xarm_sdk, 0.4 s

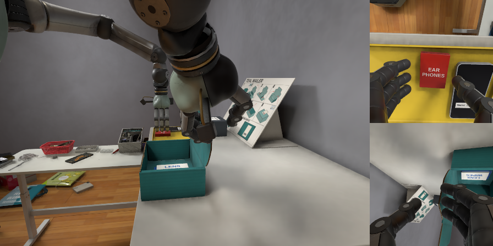R 638 -165 190, 38 62 -69, -93 26 -28, 30, tips 0 -25 145, 23 23 147, 0 23 147, -23 23 147. L 543 423 51, 0 0 -100, 5 100 0, 64, tips 0 42 145, 23 -40 147, 0 -40 147, -23 -40 147. Base. Camera 538 -509 269, 12 97 -22, 99 -12 -1
right.set_servo_cartesian([638.3, -165.0, 189.7, -158.0, 42.3, -90.4])
right.set_gripper_position(204)
right.move_thumb(0.0, -24.8, 145.2)
right.move_index(23.0, 22.9, 146.6)
right.move_middle(0.0, 23.1, 146.6)
right.move_ring(-23.0, 23.0, 146.7)
left.set_servo_cartesian([543.1, 423.0, 50.8, 179.9, 0.0, 177.4])
left.set_gripper_position(433)
left.move_thumb(0.0, 41.9, 144.8)
left.move_index(23.0, -40.4, 146.9)
left.move_middle(0.0, -39.9, 146.8)
left.move_ring(-23.0, -39.9, 146.7)
base.move(0.0, 0.0, 0.0)

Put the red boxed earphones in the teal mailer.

right.set_servo_cartesian([638.2, -164.7, 189.8, -158.0, 42.4, -90.4])
right.set_gripper_position(201)
right.move_thumb(0.0, -24.9, 145.1)
right.move_index(23.0, 23.1, 146.6)
right.move_middle(0.0, 23.2, 146.5)
right.move_ring(-23.0, 23.1, 146.7)
left.set_servo_cartesian([543.1, 415.1, 27.8, 179.9, 0.3, 177.4])
left.set_gripper_position(435)
left.move_thumb(0.0, 41.8, 144.9)
left.move_index(23.0, -40.5, 146.8)
left.move_middle(0.0, -40.3, 146.9)
left.move_ring(-23.0, -40.3, 146.7)
